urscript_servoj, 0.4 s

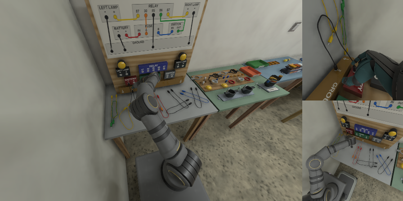R joints -34 54 -58 81 104 70 -156, 649 88 133, 68 2 -74, -3 100 0, 30, tips 13 10 104, 13 69 105, 6 36 62. Torso joints 518. Base. Head -15 48. Camera 16 139 668, 65 -17 -74, -26 -97 0
servoj([-0.5942, 0.9384, -1.0159, 1.4128, 1.8169, 1.2214, -2.7255])
rq_move(159)
set_thumb([0.013, 0.010, 0.104])
set_index([0.013, 0.069, 0.105])
set_middle([0.006, 0.036, 0.062])
set_torso([0.518])
set_base([0.000, 0.000, 0.0000])
set_head([-0.2602, 0.8390])

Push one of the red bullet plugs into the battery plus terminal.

servoj([-0.3666, 0.9925, -0.9914, 1.4835, 1.8326, 1.4168, -2.9821])
set_base([0.000, 0.000, -0.0003])
set_head([-0.2591, 0.8386])
